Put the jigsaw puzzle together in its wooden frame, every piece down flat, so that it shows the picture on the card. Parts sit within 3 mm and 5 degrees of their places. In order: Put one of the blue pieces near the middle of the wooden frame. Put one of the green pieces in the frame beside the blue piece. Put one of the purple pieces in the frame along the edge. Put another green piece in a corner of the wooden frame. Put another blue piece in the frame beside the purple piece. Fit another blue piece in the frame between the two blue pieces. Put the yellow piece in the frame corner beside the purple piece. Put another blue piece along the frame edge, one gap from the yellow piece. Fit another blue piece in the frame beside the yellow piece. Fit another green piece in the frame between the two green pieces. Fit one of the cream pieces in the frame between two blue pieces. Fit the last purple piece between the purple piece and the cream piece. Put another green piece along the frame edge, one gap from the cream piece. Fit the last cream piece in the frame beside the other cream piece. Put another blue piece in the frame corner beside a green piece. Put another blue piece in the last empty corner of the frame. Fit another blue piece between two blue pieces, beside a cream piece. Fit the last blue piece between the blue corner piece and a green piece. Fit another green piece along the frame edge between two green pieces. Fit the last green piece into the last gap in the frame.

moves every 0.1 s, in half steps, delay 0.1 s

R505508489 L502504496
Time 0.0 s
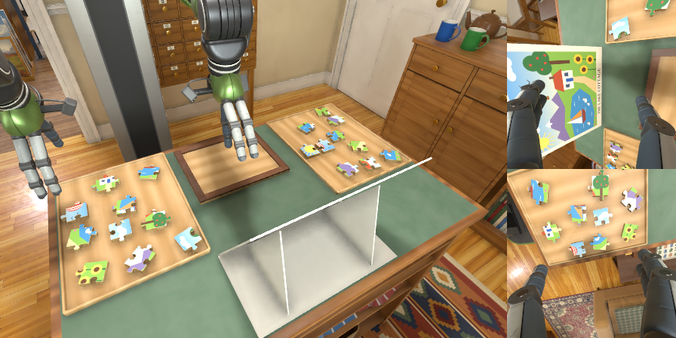C542 R411592357500600500535500406126t500425646i512574647m488574647e379504408 L499587367517588455469548582126t500575645i512426647m488426647e466523456

B501504501
B505513505
R509508489 B510525510
B514537514
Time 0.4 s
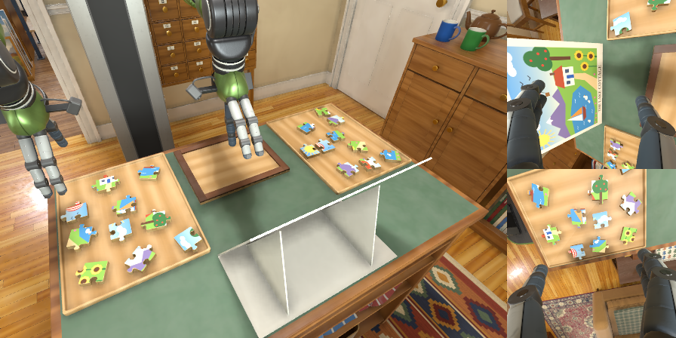C542 R417591357501600500536499407126t500425646i512574647m488574647e386504408 L506586368518587455468549581126t500575645i512426647m488426647e473523457

B518547517
R521512488 B520553520
B521556522
B521557522
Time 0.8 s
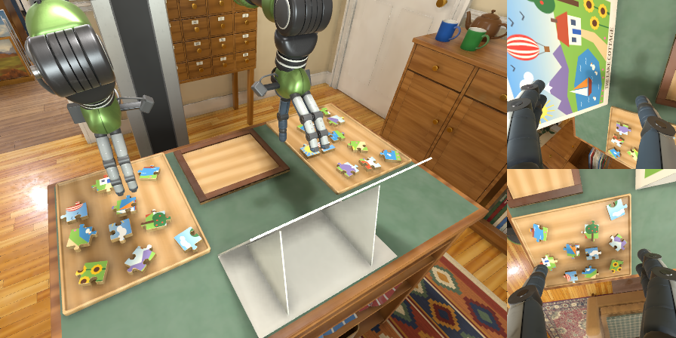C542 R453592360500600500542500409126t500425646i512574647m488574647e417502408 L541588376520588456463548579126t500575645i512426647m488426647e500523462

B521554520
B518548518
R501508490 B515539516
B511529512
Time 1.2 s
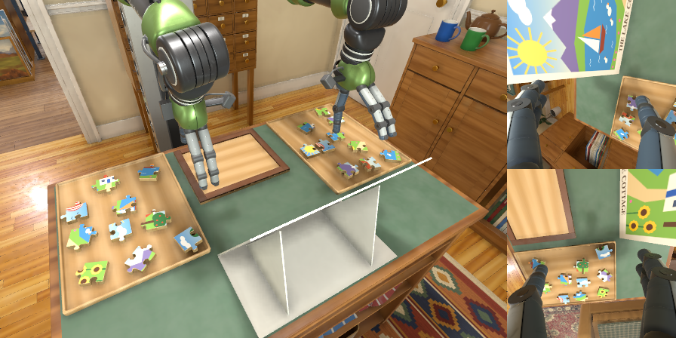C542 R482592364500600500546500411126t500425646i512574647m488574647e441503409 L569587384522588457459548577126t500575645i512426647m488426647e521523468

R499508488 B506517507
hold
hold
hold
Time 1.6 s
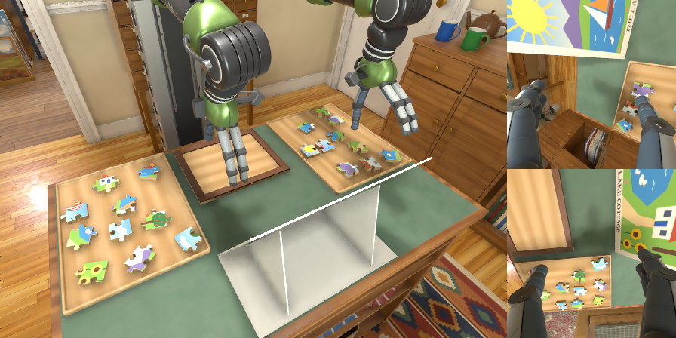C542 R491592365500600500548500412126t500425646i512574647m488574647e452504411 L578587388523588457457548576126t500575645i512426647m488426647e531523471

hold
hold
hold
L506506497
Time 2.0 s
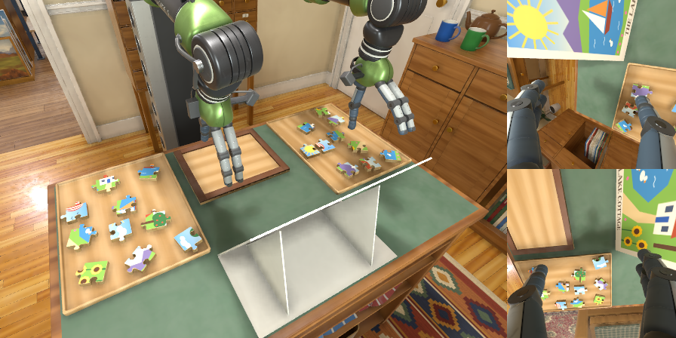C542 R490592365500600500548500412126t500425646i512574647m488574647e452503411 L577587387523588458457548576126t500575645i512426647m488426647e531523471

hold
hold
hold
hold
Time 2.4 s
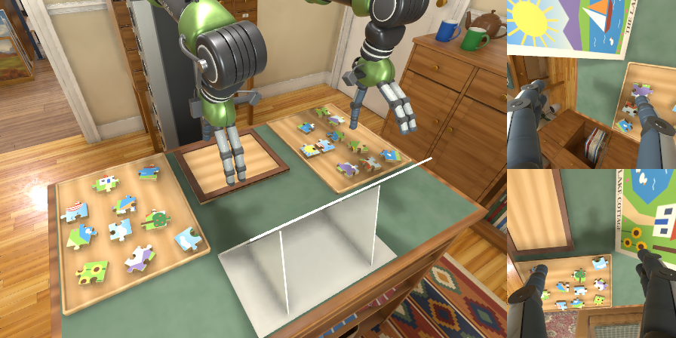C542 R490592365500600500548500412126t500425646i512574647m488574647e452504411 L577587387523587457457548576126t500575645i512426647m488426647e531523471

hold
R491520469490516505500t500506500i500494500m500494500 L510520519502490502500t500493500i500507500m500507500
R466534443479536508500t500512500i500488500m500488500 L517534544504478504500t500488500i500512500m500512500
R431550417465564514500i500489500m500489500 L524550572507466507500t500488500i500512500m500512500
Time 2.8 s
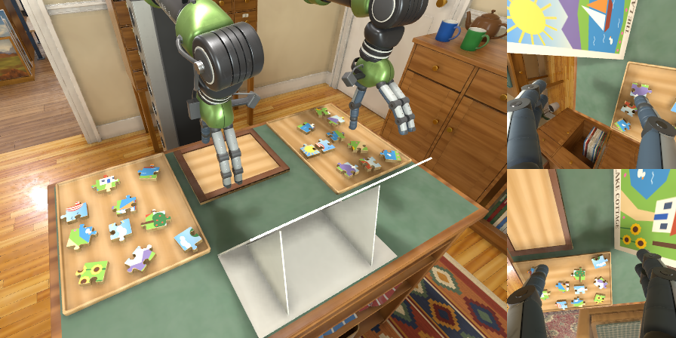C542 R488594362497600494540496408120t500431646i512568647m488568647e450505411 L578589391525588460453547574119t500569646i512433647m488433647e531525473

R405556400456584517500t500511499i500490499m500490499 L526558588507456509500t500489500i500511500m500511500
R385558400452598517500t500511500i500489500m500489500 L526558596507450509500t500489500i500511500m500511500
R376552411451604515500t500511500i500489500m500489500 L524556592505450512500t500489500i500511500m500511500
R372546429453608511500t500512500i500488500m500488500 L519550586505450512500t500489500i500511500m500511500
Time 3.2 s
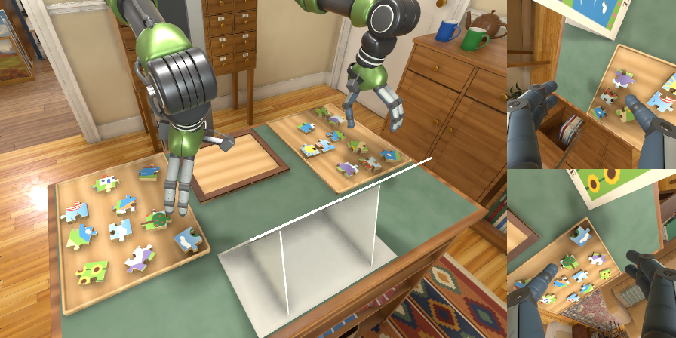C542 R470601347481595476495474404096t500443646i512556647m488556647e442510410 L582598406529591470433542562095t500557646i512445647m488445647e531530480

R371542446457612509500t500503500i500498500m500498500 L517546583503450514500t500489500i500511500m500511500
R373540463460614504500t500513500i500491500m500491500 L513542579503452514500t500489500i500511500m500511500
R377536477464614500500t500501500i500499500m500499500 L510538575503452514500t500499500i500500499m500500499
R383536493465614496500t500511500i500491500m500491500 L506536572504454516500t500493499i500506499m500506499
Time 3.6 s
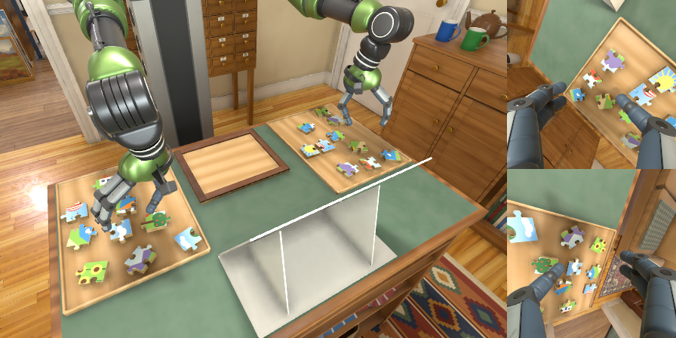C542 R446607339457587474439451438076t500454646i512547647m488547647e430522414 L584605421529594480415534539069t500544646i512457647m488457647e531535489

R390534504467614492500t500499500i500499500m500499500 L503532568504454516500t500497500i500503500m500503500
R399534513470614485500 L499530566504454518500t500495499i500505500m500505500
R410532520472614479500 L499528563504454518500t500494499i500505500m500505500
R422530523473614475500 L497526561504456518500t500484497i500512499m500512499
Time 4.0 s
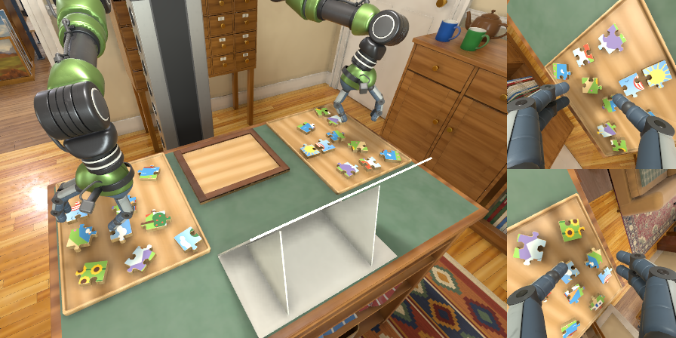C542 R426613341450586492413450503072t500455646i512544647m488544647e419532422 L584610434523597490404524513062t500540645i512460646m488460646e530539496

R432526525475612471500 L494524557504456520500t500496500i500503500m500503500
R444522522474610465500 L490522553504456520500t500504501i500498500m500498500
R452518519474606461500 L489520549502456520500
R461510512475598458500 L487518546502460520500
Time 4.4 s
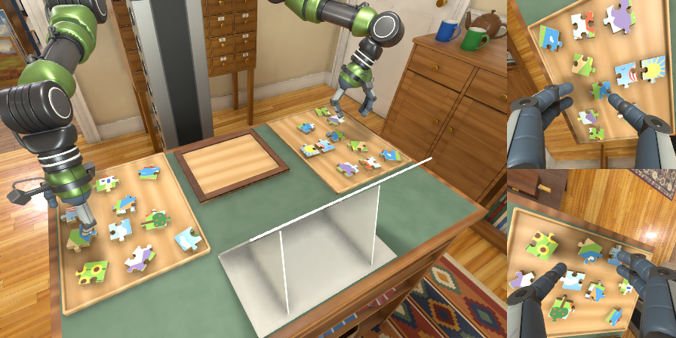C542 R414616346468595507431472567073t500455646i512545647m488545647e409539433 L582614445513599497402513486054t500535645i512464646m488464646e530541502

R471504507478588460500 L488514540502464518500
R480498504480568466500 L489510529502472516500
R488498501485548475500 L494508521501480510500
R494500499490526485500 L497506508503490506500
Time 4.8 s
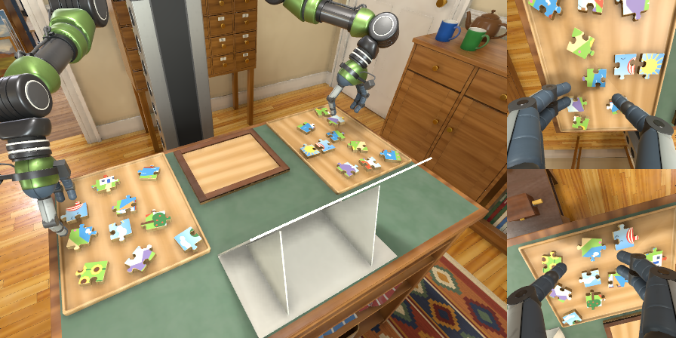C542 R409616348497600502473497596073t500455646i512545647m488545647e404545446 L580615453502600500406502465059t500539645i512462646m488462646e528543507

L500506502
hold
L502504498500500500500
L502504498
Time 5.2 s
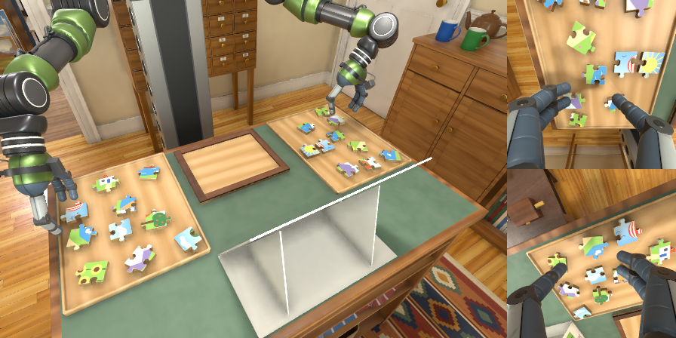C542 R409616347500600500477500597073t500455646i512545647m488545647e403546447 L579615453501600501407501463059t500539645i512462646m488462646e528543507

hold
hold
R502506496 L504506498
L504508496
R502508496 L504508496
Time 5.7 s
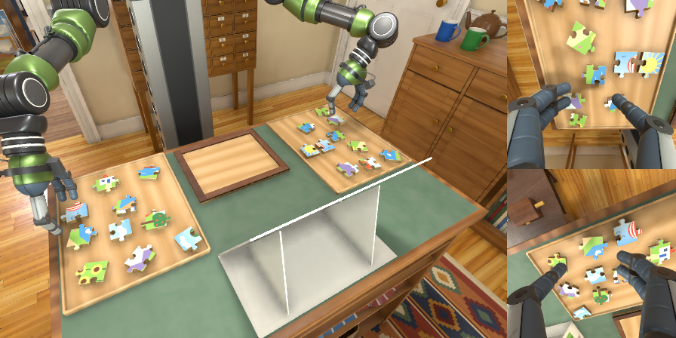C542 R409616347500600500477499597073t500455646i512545647m488545647e403545447 L579616453501600501407501463059t500539645i512462646m488462646e528543507

hold
hold
hold
R502506498 L502506498
R502516496e497516512 L502518498e489518511
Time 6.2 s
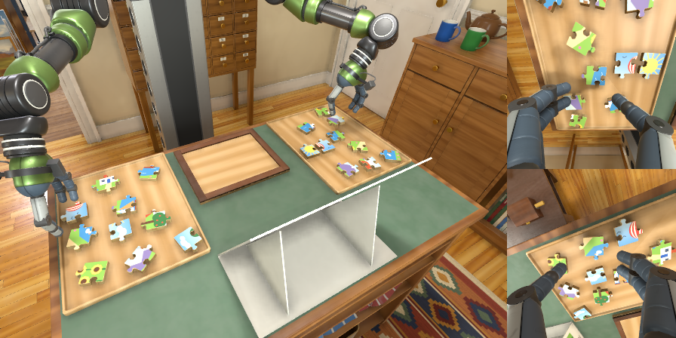C542 R409617347500600500477499597073t500455646i512545647m488545647e403545447 L579616453501600501407501463059t500539645i512462646m488462646e529543507

R502532496e497534512 L504534498e489534511
R502544498e498546514 L504544498e489548511
R502542498e498546514 L504542498e489548511
R500530498e498532514 L502530498e489534511
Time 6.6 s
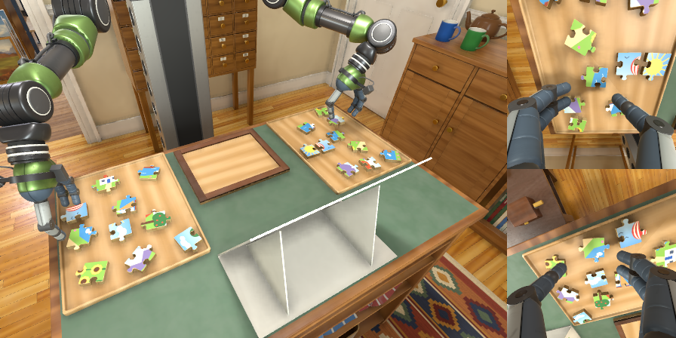C542 R409621347500600501477499597073t500455646i512545647m488545647e403549446 L580620453501600501407501463059t500539645i512462646m488462646e529547507

hold
R500506498
hold
L502504498
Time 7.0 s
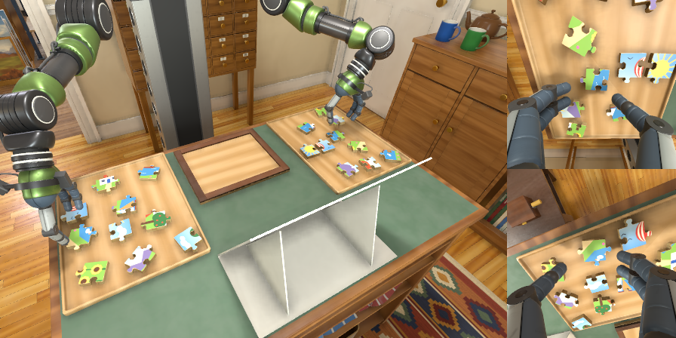C542 R409624347500600501477499597073t500455646i512545647m488545647e403553447 L580624453501600501407501463059t500539645i512462646m488462646e529550507

hold
R502506498
R500526498 L499528494
R496556500502502500500 L497558490
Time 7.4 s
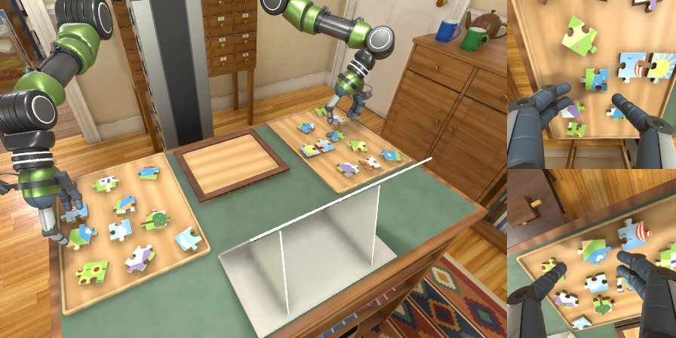C542 R409624347500600500477500597073t500455646i512545647m488545647e403553447 L580624453501600501407501463059t500539645i512462646m488462646e529550507

R494566501 L495570490498500502500
R496558500 L497558490
R500536498 L499538494
hold
